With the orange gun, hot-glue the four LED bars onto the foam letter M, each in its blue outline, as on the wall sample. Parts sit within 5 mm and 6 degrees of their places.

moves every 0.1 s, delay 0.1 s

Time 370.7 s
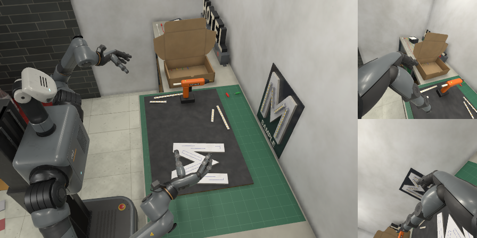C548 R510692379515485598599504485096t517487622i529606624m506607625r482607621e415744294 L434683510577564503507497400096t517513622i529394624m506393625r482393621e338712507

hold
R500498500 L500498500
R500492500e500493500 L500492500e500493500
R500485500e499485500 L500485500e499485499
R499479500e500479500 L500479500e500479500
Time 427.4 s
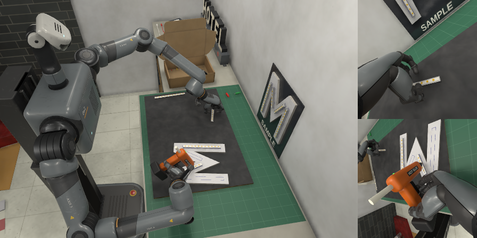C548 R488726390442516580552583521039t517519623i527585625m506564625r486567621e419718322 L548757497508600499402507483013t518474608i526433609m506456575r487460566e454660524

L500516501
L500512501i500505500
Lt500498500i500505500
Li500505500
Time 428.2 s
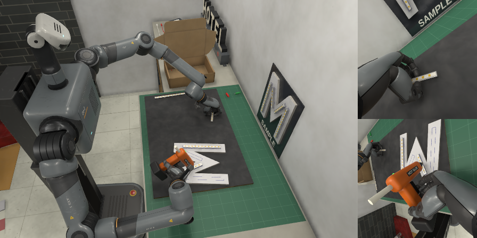C548 R488726390442516580552583521039t517519624i527585625m506564625r486567621e419718322 L548763497508600499402507483002t517469607i525444609m506456575r487460566e455664523

R501496502 L500498499t501495498i500505496m500500497r500500497
R503489505500499499500 L500487495m500500497r500500497
R507483512500497498500 L500475486500496500500t501493498i500507497m500500497r500500497
R512480521500494497500e528498512 L498467472500490500500m500500497r500500497
R516485527500492496500 L498467461500485500500m500500497r500500497
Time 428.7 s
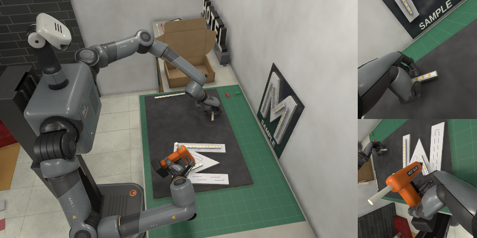C548 R490722393441517579552582522039t517519624i527585625m506564625r486567621e423717323 L548758495507600499402507481002t517468607i525444609m506456571r487460563e455661523

R517499528500492496500 L498471454501483500500m500500497r500500497
R514512523500494497500 L499475451501482501500m500500497
R508517513500497498500 L498478451501481501500m500500497r500499498
R502514504500499498500 L497481452501480500500
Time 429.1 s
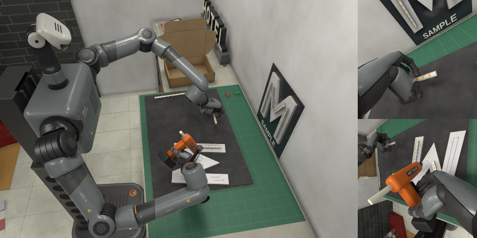C548 R496721404433520571553580528039t517519624i527585625m506564625r486567621e435716330 L547746476507600500409507458002t517468607i525444609m506456567r487460559e461656516

R499507500 L497484455500481500500m500499498r500499498
L498487463500483500500
L499493477501486500500
L499496488500491500500m500500499r500499499
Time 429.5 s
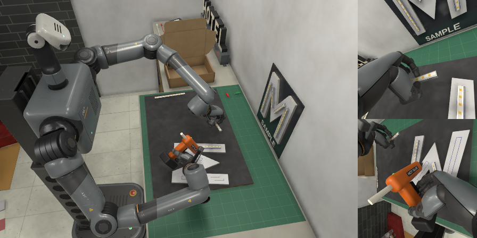C548 R497725405432521571554579529039t517519624i527585625m506564625r486567621e435717331 L545739457507600502425507434002t517468607i525444609m506455564r487458557e469656501

L499498496500496500500
hold
hold
hold
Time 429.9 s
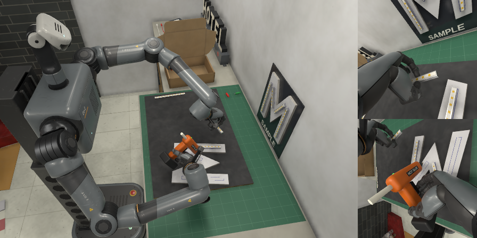C548 R497725405432521571554579528039t517519624i527585625m506564625r486567621e435717331 L545738454507600503431507428002t517468607i525444609m506455563r486458556e470656496

hold
R500502499502501502500
R501505498504502504500t500513498i500491500m500493498
R501510498504502503500t501522495i499486499m500490497
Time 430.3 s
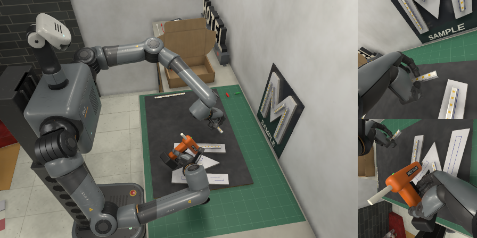C548 R497726405433518572553580529039t517519624i527585625m506564625r486567621e435717331 L545738454507600503431507428002t517468607i525444609m506455563r486458556e470656496

R500512499502502502500t501527492i499483498m500488495 L500500500
R493509503i499484498
R485502508t502525493m500484494r500499500
R480499511i499485498m500482493
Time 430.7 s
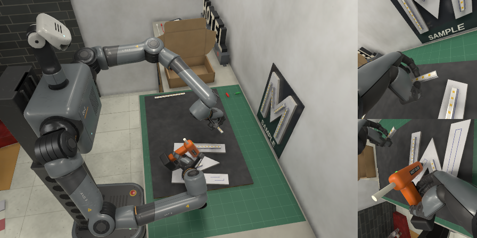C548 R496730405434514574551581530034t517523623i527582624m506566626r486567621e433719332 L546738454506600503431507428002t517468607i525444609m506455563r486458556e470656496

R479499511i499485498e485507502
R481499510
R481498510
R481499510
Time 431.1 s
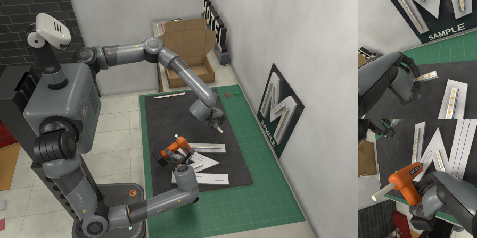C548 R487730410434514574551581530034t517523623i527581624m506566626r486566621e426722332 L545738454507600503431507428002t517468607i525444609m506455563r486458556e470656496

R482499509
R489499506
R496499502
hold
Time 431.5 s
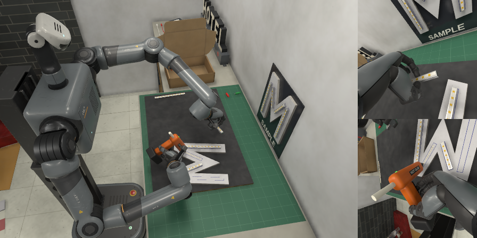C548 R481730413434514574551581530034t517523623i527581624m506566626r486566621e422723331 L545738454507600503431507428002t517468607i525444609m506455563r486458556e470656496

hold
hold
R499497500t500521495i500488499m500487495
R499495500t500516496i500491499m500488495 Lt501494498i500506497
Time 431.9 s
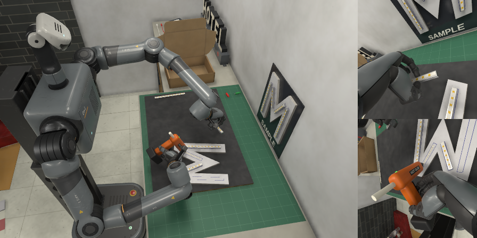C548 R481730413434514574551581530034t517523623i527581624m506566626r486566621e422723331 L545738454507600503431507428002t517468607i525444609m506455563r486458556e470656496

R500492500t500513498i500493500m500489496 Lt501495498i500505497
R500490500t500510498i500494500 L499500500
R500487500t500509499i500494500m500490497 L495501496500496500500
R499484499t500509499i500494500m500491497 L490502492500491500500t501496499i500504498
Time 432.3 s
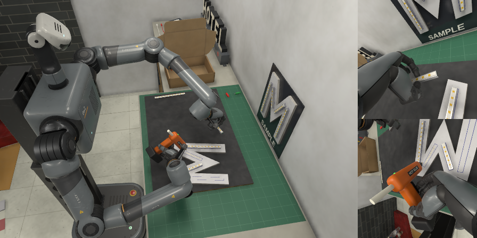C548 R481727413434514574551581530037t516521624i527583625m506565626r486566621e422722331 L545738454507600503431507428002t517468607i525444609m506455563r486458556e470656496

R494480494t500508499i500494500 L482505484501487501500
R487478487500502500500i501495499e490499492 L474507478501485501500r500500501
R478480478500504500500i501494499m500493497e475500487 L469509473501484500500m500500501
R471483471500505499500t501508498i500494499e464497482 L467511472501484500500
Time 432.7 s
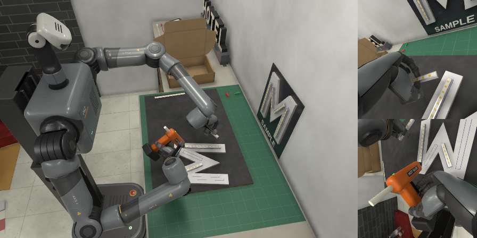C548 R478719410435514575551581529038t516520624i527584625m506564626r486566621e421722329 L536741447505600505447507415002t517468607i525444609m506455563r486458557e472659490

R467487467500505499500i500494500e456494480 L465513471500484501500
R467491466500505499500i500495500e453493483 L466515472500484501500
R468494467500505500500i500495500e451491487 L468519473501485501500
R470495469499505500500t500508499i500494500e452490491 L472521476501486500500
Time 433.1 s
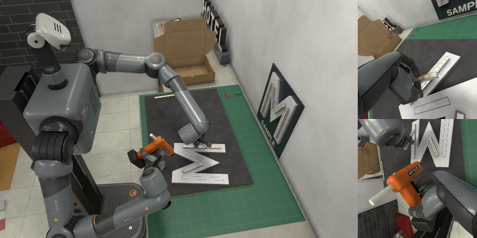C548 R464714396442516580555580523039t517519624i527585624m506564626r486566621e403719321 L522747434503600506469507405002t517468607i525444609m506455564r486457557e473665479

R475496475500504500500i500494500 L479521483500490500500
R482498482500502500500i500494500 L488518491500495501500
R490499491i500494500 L495512496
hold
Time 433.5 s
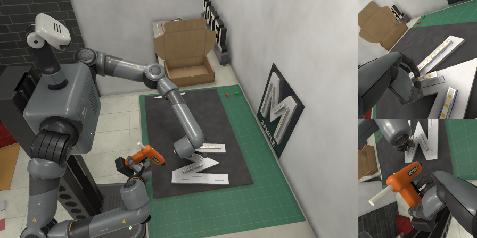C548 R454713386447517583556581520039t517519624i527585624m506564626r486566621e385715318 L514756428501600508481508402002t517468607i525444609m506455564r486457557e472673470

Lr500500501
hold
hold
L500503500500499499500m500500501
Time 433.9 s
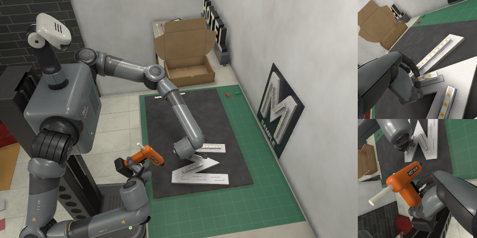C548 R454713386446516583556581520039t517519624i527585624m506564626r486566621e385715318 L514756428501600507481507402002t517468607i525444609m506455564r487457558e472674470

L501507500
L501510500501499499500
L501511500
L500509500500500500500
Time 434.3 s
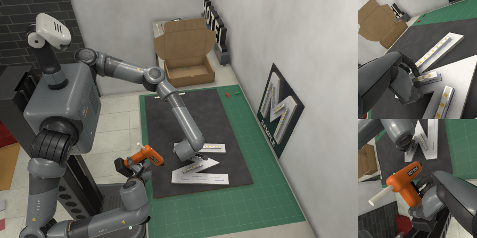C548 R454713386446516583556581520039t517519624i527585624m506564626r486566621e385715318 L514759428502600508482508402002t517468607i525444609m506455565r487457558e471675468

L500506500
L500503500
L500503501
hold
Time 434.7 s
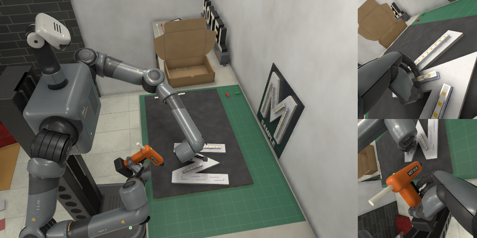C548 R454713386446516583556581520039t517519624i527585624m506564626r486566621e385715318 L514761427502600508482508402002t517468607i525444609m506455565r486457558e471677467

Lt501497499i500503498
L500502500t500499500i500501500
L500501500t500501500i500499500
Rt501508499i500494500 L500500501t500502500i500499500
Lt500503501i500498500
Lt500503501i500497500
Lt500506501i501493500m500500502r500501501
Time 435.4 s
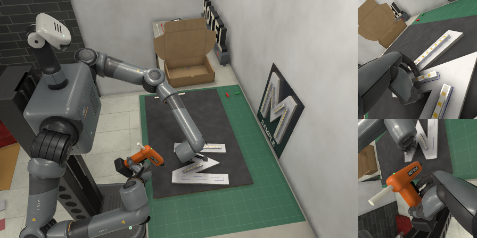C548 R454713386446516583556581520039t517519624i527585625m506564626r486566621e385715318 L515761428502600508482508402004t517470606i525442609m506455565r487457558e471677467

Lt500508502i501492500m500501505r500501504
Lt500508502m500500506r500502506
Lt500506501i500498500m500500505r500501505
Lm500500504r500501504
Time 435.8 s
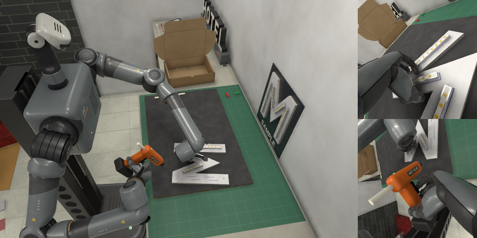C548 R454713386446516583556581520039t517519624i527585625m506564626r486566621e385715318 L515761428502600508482508402014t517476607i526434609m506456570r487459562e471676468

L499500499m500501503r500500503
L499497500
L498489506500499500500t500501500m500500501
L496481515500498500500t500497500
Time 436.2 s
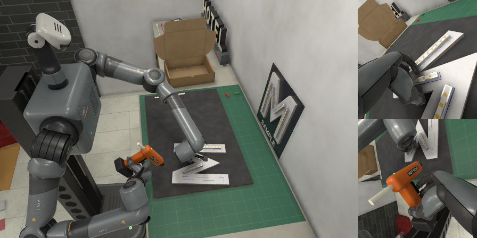C548 R454713386446516583556581520039t517519624i527585625m506564626r486566621e385715318 L514761427502600508482508402017t517479607i526434609m506456574r487460566e471676468

L492479530500496500500t500495499
L488482543500492500500t500495500
L485486551500490500500
L485490552500491500500
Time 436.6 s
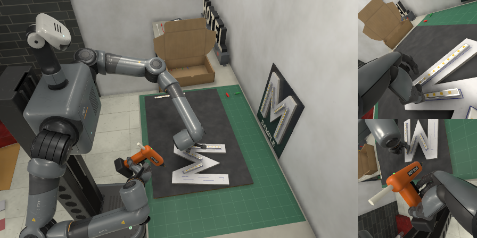C548 R454713386446516583556581520039t517519624i527585625m506564626r486566621e385715318 L511753439502600508489508401013t517475607i526434609m506456575r487460566e472670482

L485493553500491501500
L484495553500490501500
L484497552500490500500
L485498552500491500500
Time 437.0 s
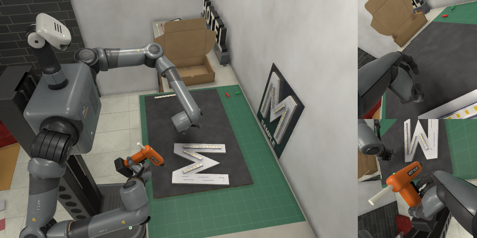C548 R454713386446516583556581520039t517519624i527585625m506564626r486566621e385715318 L505749462501600507503507400012t517474608i526434609m506456575r487460566e468665502

L485499553501491501500
L484500553501491501500
L485500553500491500500
L485501553500491500500
